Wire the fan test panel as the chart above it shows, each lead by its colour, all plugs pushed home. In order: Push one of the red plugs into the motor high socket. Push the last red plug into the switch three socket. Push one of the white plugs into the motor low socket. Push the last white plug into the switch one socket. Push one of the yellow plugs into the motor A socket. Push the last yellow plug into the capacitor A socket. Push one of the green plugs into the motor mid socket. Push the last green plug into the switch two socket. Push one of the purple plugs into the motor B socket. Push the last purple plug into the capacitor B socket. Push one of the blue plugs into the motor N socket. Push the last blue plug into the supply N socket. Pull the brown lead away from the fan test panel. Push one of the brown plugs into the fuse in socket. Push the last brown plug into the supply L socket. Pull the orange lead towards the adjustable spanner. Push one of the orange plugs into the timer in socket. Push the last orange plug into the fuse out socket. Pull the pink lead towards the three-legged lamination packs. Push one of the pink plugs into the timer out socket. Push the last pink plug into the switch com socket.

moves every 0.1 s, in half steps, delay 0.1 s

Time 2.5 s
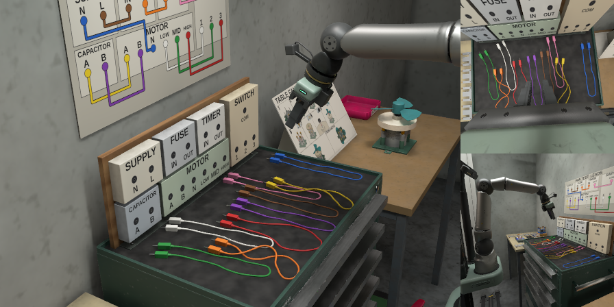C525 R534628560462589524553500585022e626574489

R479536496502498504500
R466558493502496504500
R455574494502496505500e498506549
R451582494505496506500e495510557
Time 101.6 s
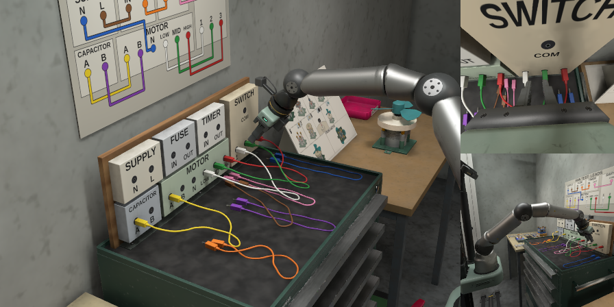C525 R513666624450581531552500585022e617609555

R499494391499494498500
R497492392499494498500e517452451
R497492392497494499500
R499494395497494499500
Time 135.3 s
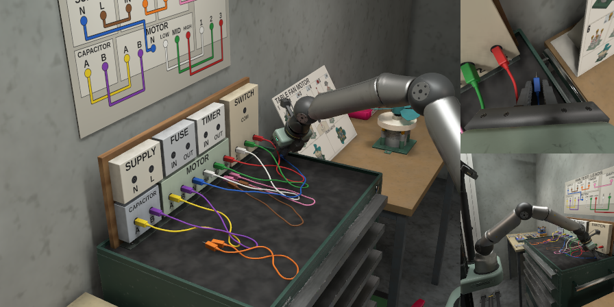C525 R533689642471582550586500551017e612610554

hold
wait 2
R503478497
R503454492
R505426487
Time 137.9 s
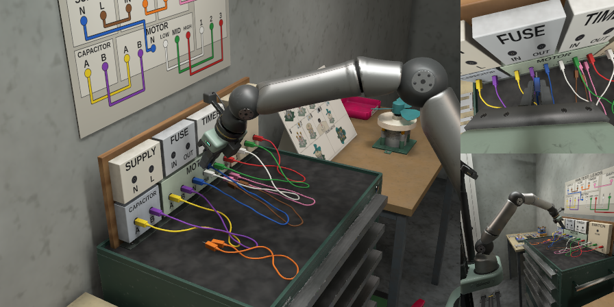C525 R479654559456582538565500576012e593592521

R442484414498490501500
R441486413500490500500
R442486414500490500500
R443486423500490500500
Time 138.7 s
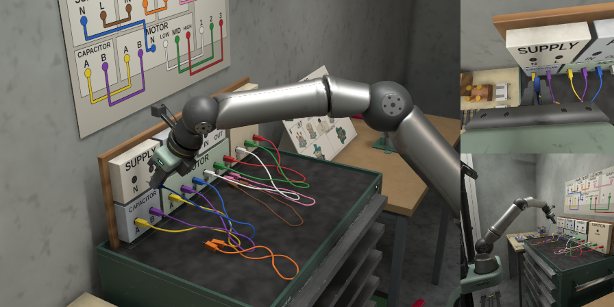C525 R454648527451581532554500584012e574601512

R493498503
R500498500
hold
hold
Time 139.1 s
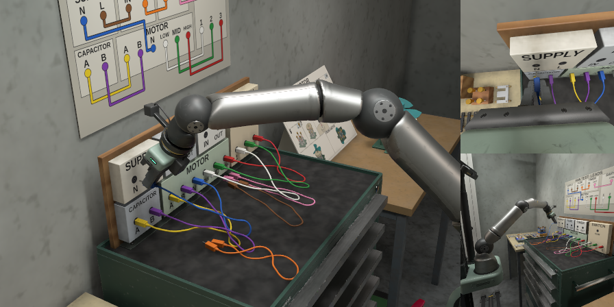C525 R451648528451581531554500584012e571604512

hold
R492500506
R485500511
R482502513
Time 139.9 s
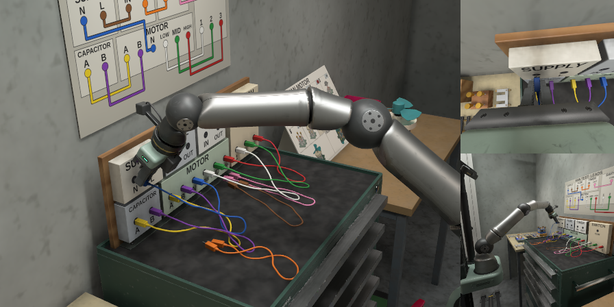C525 R446648531451581531553500585012e566609512

R475500518504500505500
R478500514
hold
hold
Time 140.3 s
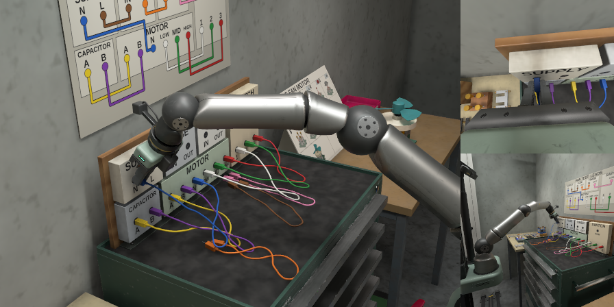C525 R445648532451582532554499584012e563612511

R479502516
R480502514
R489502509500500504500
R499502503499500503510
R501502502
hold
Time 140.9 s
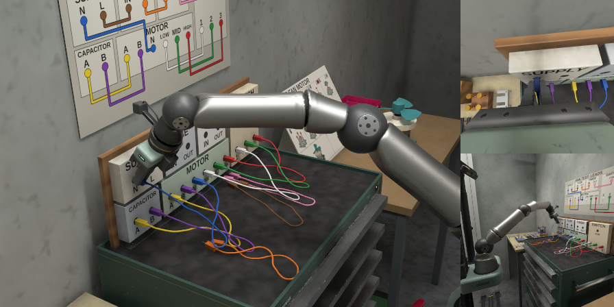C525 R445648532451582531554500584021e564611512

hold
R502496499
R511482495
R525466493
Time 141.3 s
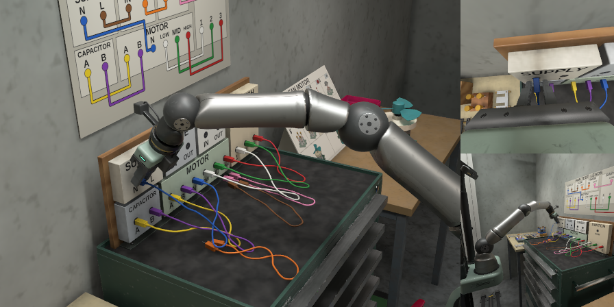C525 R445648532451581531554500584022e564610512

R555468499498504496500
R581482509495508494500
R596504523491510491500e578444526
R600522527491510489500e577450525
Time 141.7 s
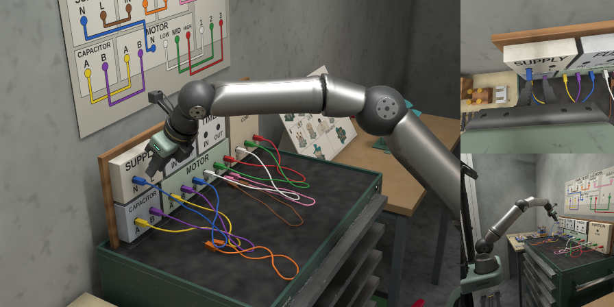C525 R457642532453583532556500583022e575601513

R600532527491512491500e576454514
R600536523491512491500
R599540521491510491500
R598542522491510491500
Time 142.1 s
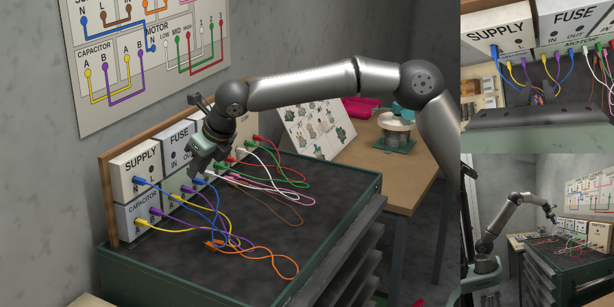C525 R479648538462587530563501577022e592590516

R599540519491510491500
R597542520491510491500
R597542520491512491500
R597542520493512490500
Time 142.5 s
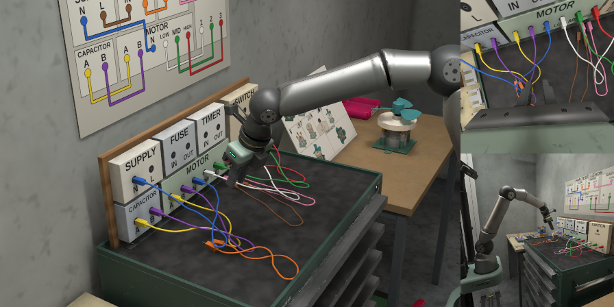C525 R502658542469591527569502572022e606583513

R599542519493510490500
R597540520491508491500
R590536519492508493500
R580534517494510492500
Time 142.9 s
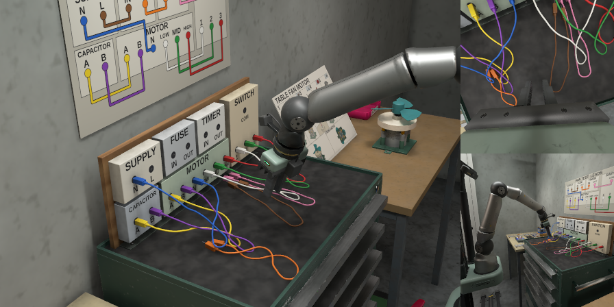C525 R523667546478595523575501566022e617578507

R562526511495508494500e520494491
R544516509495506494500
R524508505
R507504501
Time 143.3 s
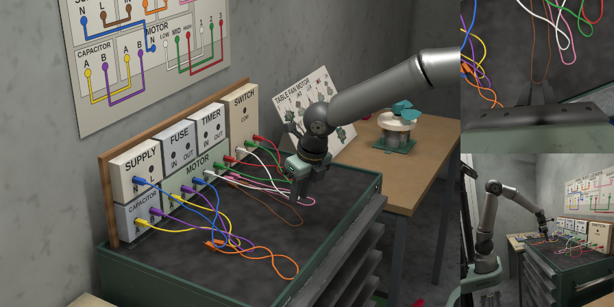C525 R538673549483596521579500562022e622576504

hold
hold
hold
R490512498
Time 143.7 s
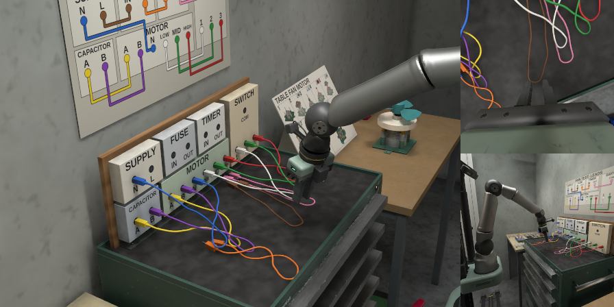C525 R539673550484597520579500561022e622576504

R481528497
R473542499
R471548498
R475544498
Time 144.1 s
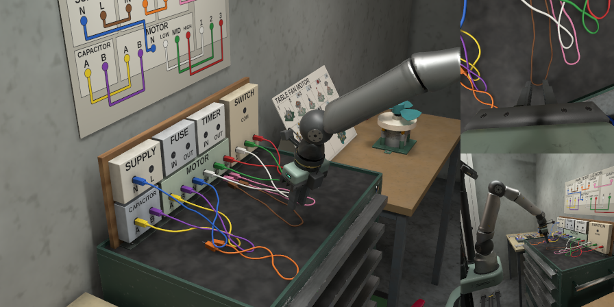C525 R535679549484597520579500561022e618578509

R482536499
R488528503
R494524505
R497514503
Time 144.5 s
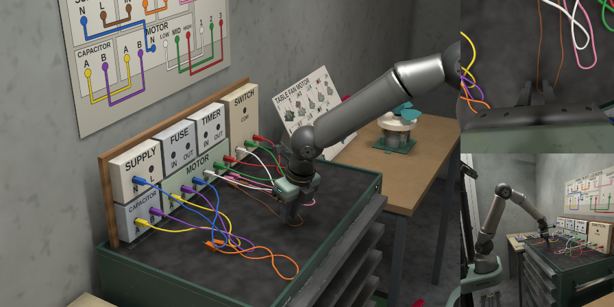C525 R531688549484597520579500561022e613582516

R500506500
R500502500
hold
R500500500500500500478
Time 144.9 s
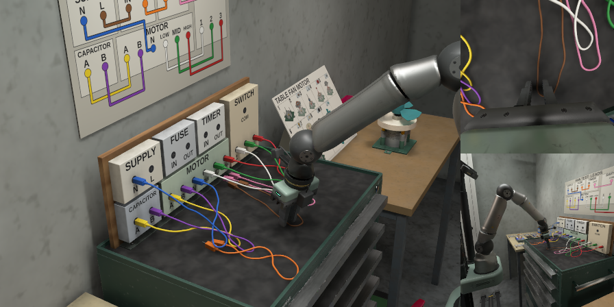C525 R530690550484597520579500561022e612582517

hold
hold
hold
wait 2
R504488480500502500500
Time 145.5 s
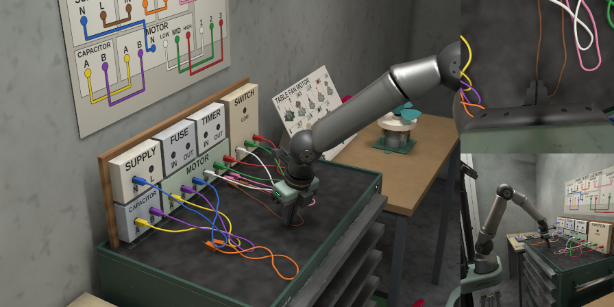C525 R530690550484597520579500561003e612582517

R512478457500506500500
R519472430500512500500
R524472412500518500500
R527484400500522500500
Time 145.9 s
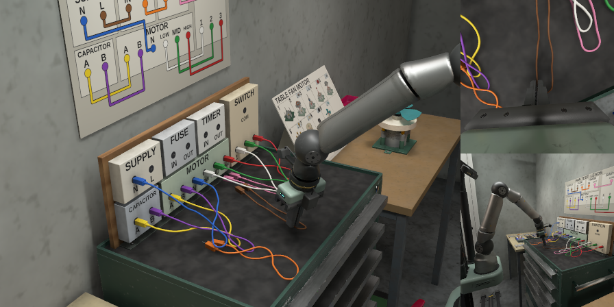C525 R533685538485597522583500556003e614579509

R529498399499522498500
R525506410499518498500
R522508422500512500500
R516508442498508501500
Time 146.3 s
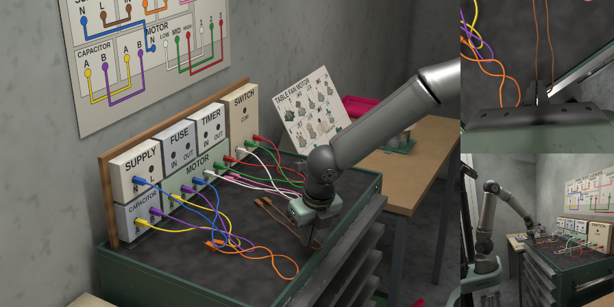C525 R539684517489596524590500543003e618575494

R510506463498504501519
R503504483
R500500496
R500500500
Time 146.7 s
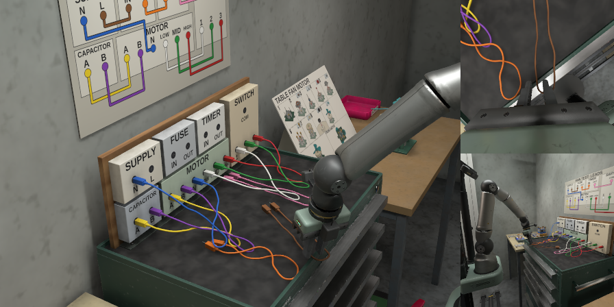C525 R541685510489597524591500540022e620574490

hold
hold
R499480503
R496458511502500499500
R483452536508498503500
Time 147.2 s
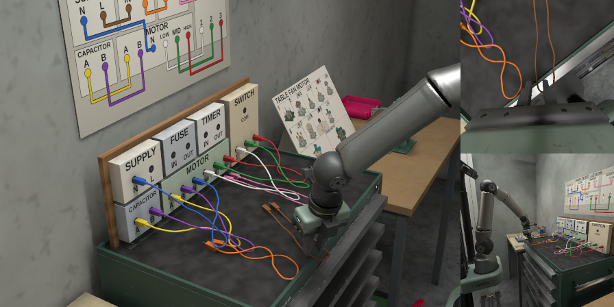C525 R541682510489597524591500540022e621574489

R469458567514498507500
R463470587517496508500
R459480593519496509500
R456484597520496511500e481510546
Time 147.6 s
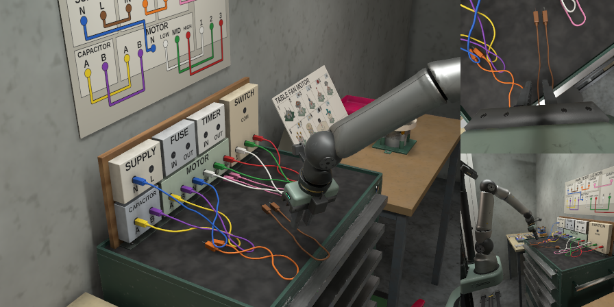C525 R534674526484593534590500543022e621574489

R457484594520496511500
R462484590519496509500
R465486577517496508500
R474490558514498507500
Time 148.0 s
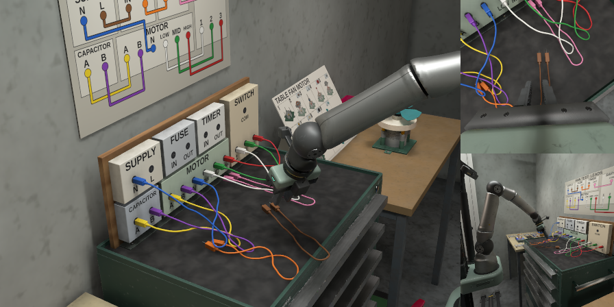C525 R525670546477586546589500545022e616577499

R481492541510498507500
R489496520506498504500
R497498508
hold
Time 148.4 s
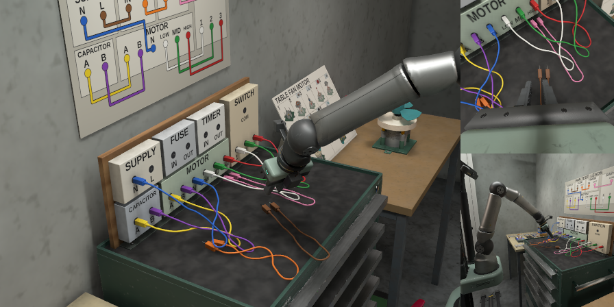C525 R522669554474582551589500546022e614578503

hold
R499516503500500500506
R498536505500502500500
R497552508
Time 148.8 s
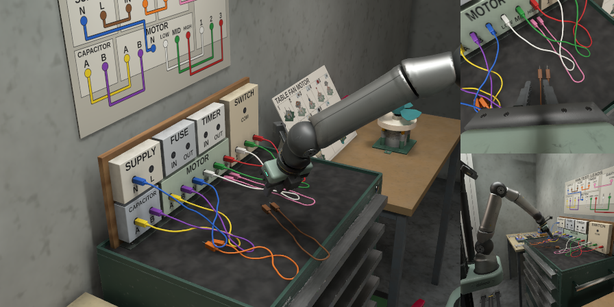C525 R522671555474582551589500546028e613578504

R497556508500502500500
R498552510
R497542508
R498532510
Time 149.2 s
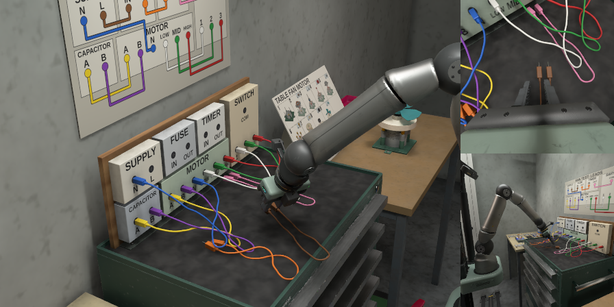C525 R521683557474582551589500545028e608581509

R495526509500502500500e486512522
R496516506
R502506504
R510500507
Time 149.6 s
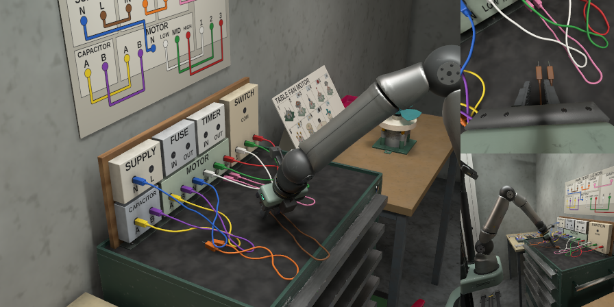C525 R520688558475582551590500544028e604584513

R516500510
R516500510
R508500507
R493500503
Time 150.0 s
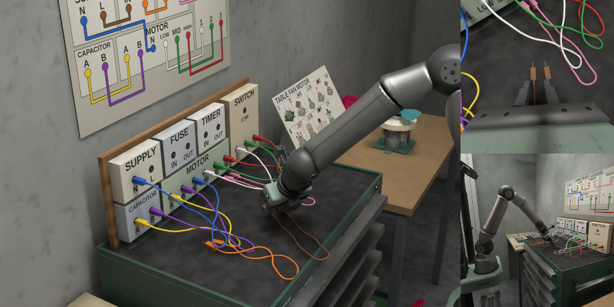C525 R523688560475582551590500544028e606583513

R478500501
R476500506
R483500516
R491502519
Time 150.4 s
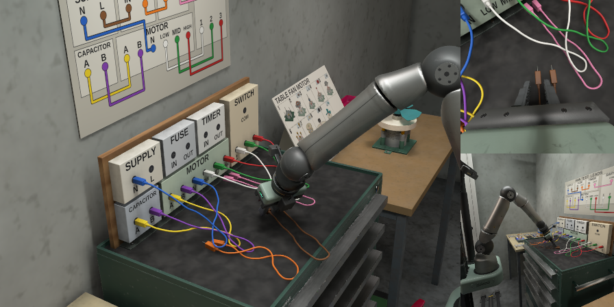C525 R519688562475582551590500544028e604584515

R496504520
R499502513
R501502506
hold
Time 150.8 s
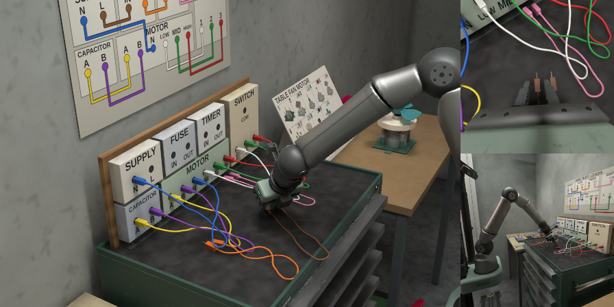C525 R518688565475582551590500544028e603585517

hold
R500500500500500500472
hold
hold
hold
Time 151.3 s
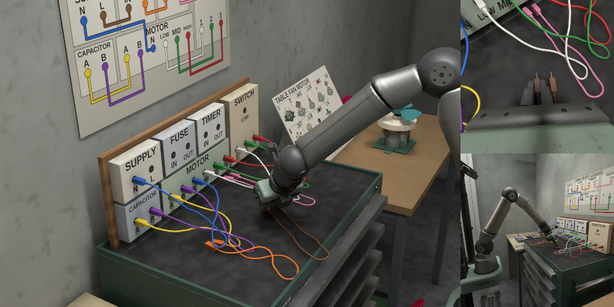C525 R518689565475582551590500544012e603586517

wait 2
R498478496500494500500
R497452493500488500500
R483428488500480500500
R462416484500474500500
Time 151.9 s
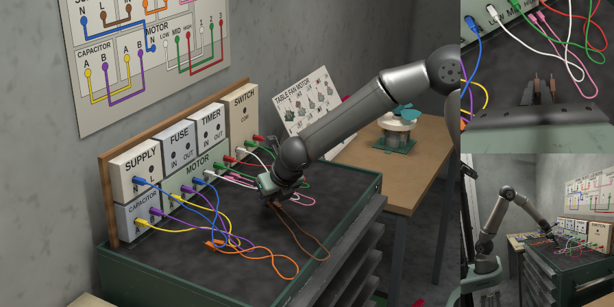C525 R518681564472582550587500550012e606584515

R440420483501472502500e514498507
R420432483501472502500
R411442488500474500500
R408444485500474500500
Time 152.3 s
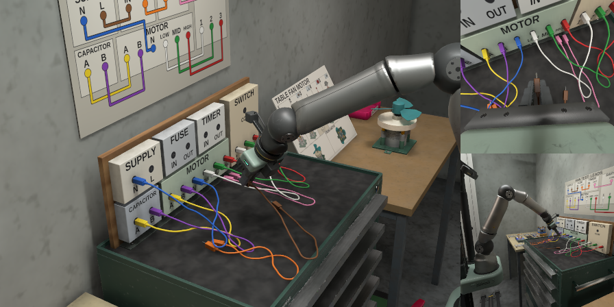C525 R503665561461582543574500567012e609583516

R408444485501474502500
R408446485501476502500
R414452489501478502500
R424460493501482502500
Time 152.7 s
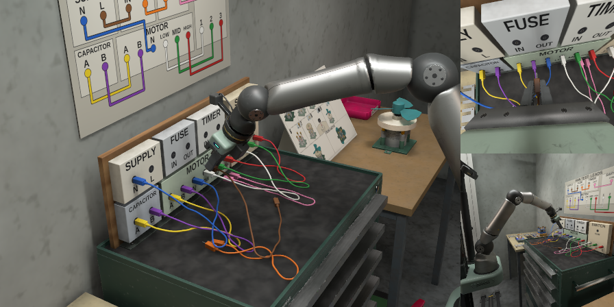C525 R482652557454582535560500580012e600590524

R443474504501488502500e460536523
R461490511e469530518
R479498512
hold
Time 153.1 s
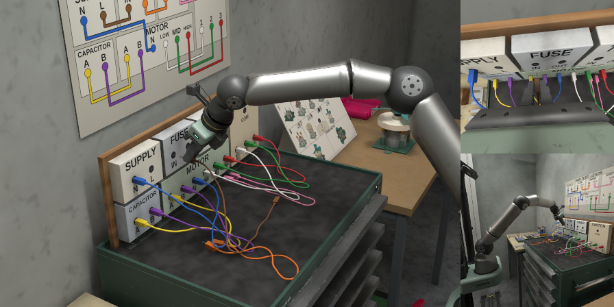C525 R471648558451581531554500584012e590598528

hold
R501500502
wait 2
R492502506
R485502511500498500500
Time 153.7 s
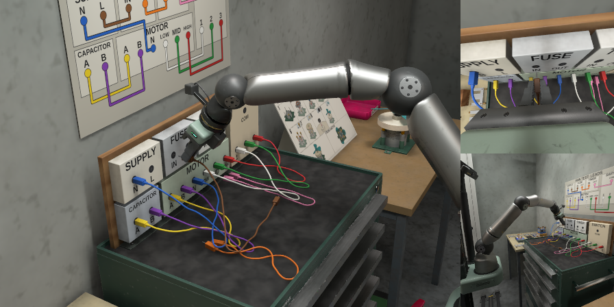C525 R470647559451581531554500584012e589598529

R482502513
R481498511
R479500512
R478500514503500503500
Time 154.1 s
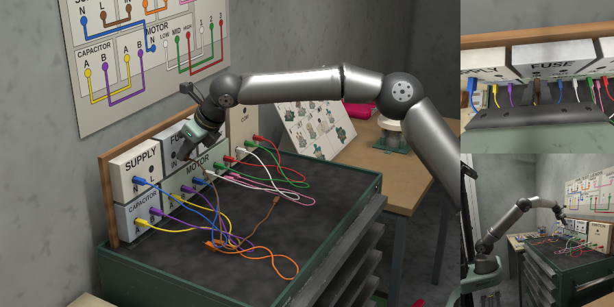C525 R467648561451581531553500585012e585602530

R475500518
R470500520502500505500
R475500518
hold
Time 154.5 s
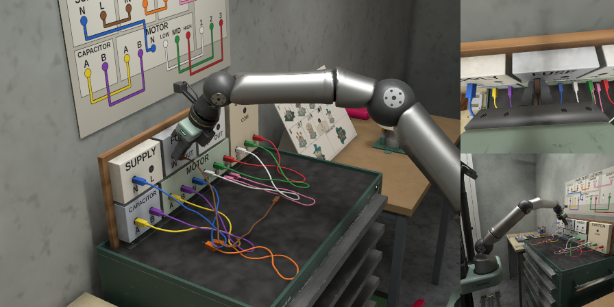C525 R464648563452582531553500585012e581605530

hold
hold
R491502509502500505500
R499502503502500504510
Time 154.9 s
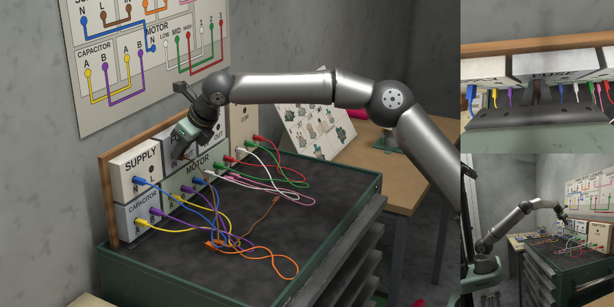C525 R464648563451582531553500585012e581606530

R501502502
R500502500501500502500
hold
R501496497
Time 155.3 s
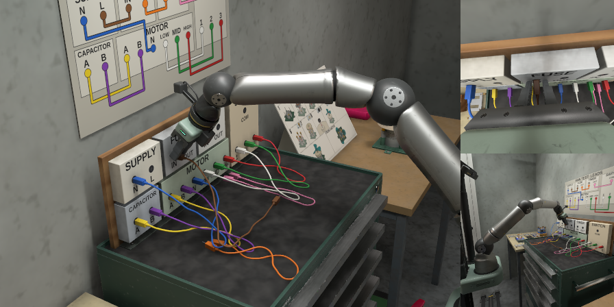C525 R464648563451581531553500585022e582605530

R511480495
R520464491500502500500
R530458493500508500500
R536464497500516500500
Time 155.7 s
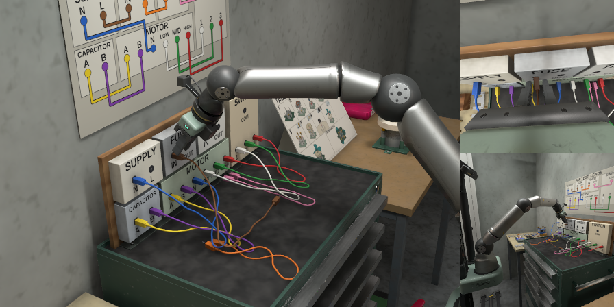C525 R467643562451581532555500584022e584602529

R534476502500526500500
R529490507500532500500e505484482
R527500507500536500500e502490484
R533506509500536500500
